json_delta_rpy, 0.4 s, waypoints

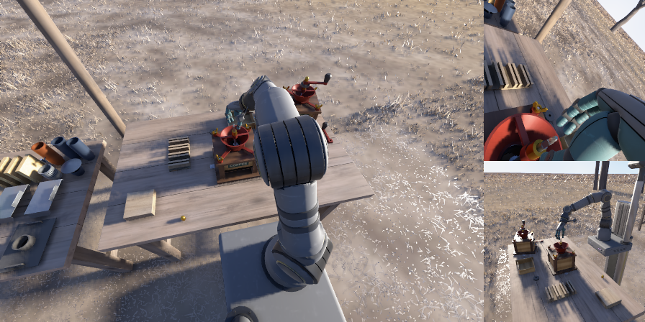R 531 69 1042, 0 6 -100, 87 50 3, 34, tips 13 15 105, 18 62 106, 4 61 106. Base. Head -11 54. Camera 11 144 1525, 57 -12 -81, -20 -98 0

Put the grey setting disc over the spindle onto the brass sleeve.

{"arm": {"position": {"x": 0.5, "y": 0.4, "z": 39.0}, "rotation": {"roll": 0.0, "pitch": 0.1, "yaw": 0.1}, "grip": 0.71, "thumb": {"thumb_x": 0.0, "thumb_y": -10.0, "thumb_z": 0.0}, "index": {"index_x": 0.0, "index_y": 11.6, "index_z": -0.1}, "middle": {"middle_x": 0.0, "middle_y": 12.8, "middle_z": -0.1}}, "head": {"pan": 0.0, "tilt": -0.2}}
